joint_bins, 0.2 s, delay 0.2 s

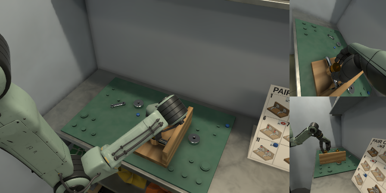R joints 27 5 114 38 -106 -64, 492 -67 118, 2 0 -100, 61 79 1, 40, tips 20 26 149, 30 85 150, 8 86 150, -13 48 79. Torso joints 755. Base. Camera 7 -443 841, 56 49 -66, 64 -77 -3

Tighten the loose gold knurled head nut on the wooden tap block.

128 127 130 128 130 131 43 128 134 127 128 126 127 127 127 127 128 128 126 128 128 128 128
